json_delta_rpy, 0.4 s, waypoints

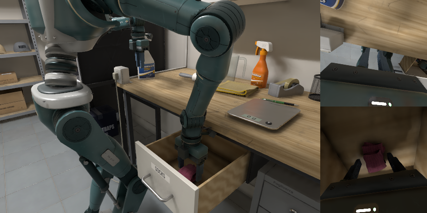R 227 -378 626, 0 1 -100, 0 -100 -1, 76. L 342 96 926, 1 0 -100, 1 -100 0, 24. Base. Camera -185 -761 1105, 56 74 -38, 79 -61 -3

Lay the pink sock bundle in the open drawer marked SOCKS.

{"right": {"position": {"x": 0.8, "y": -0.4, "z": 133.0}}, "base": {"forward": 0.1, "left": -0.1, "turn_left": 0.0}}
